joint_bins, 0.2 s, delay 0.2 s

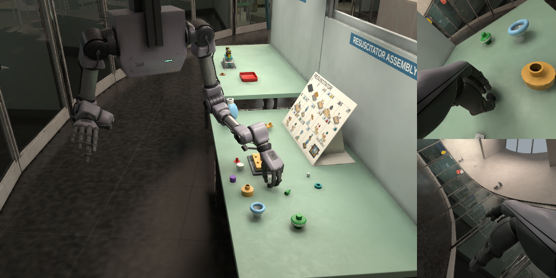R joints -20 14 135 -23 -35 16, 450 -343 342, 69 -31 -65, 71 12 69, 96, tips 15 -12 123, 26 105 124, 5 106 125, -16 106 122, -40 102 103. L joints -8 12 95 3 -51 15, 434 360 26, 0 0 -100, -98 -18 0, 24, tips 15 -27 125, 22 -66 125, 5 -66 125, -11 -40 66, -27 -37 59. Torso joints 514. Base. Camera 1561 -398 916, -82 35 -45, 40 92 -2

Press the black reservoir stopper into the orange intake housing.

128 128 128 128 128 128 255 128 128 128 128 128 128 128 128 128 128 128 128 128 128 128 128 128 128 128 128 128 25 128 126 128 128 130 128 128 130 128 128 128 128 128 128 128 128 128 128 128
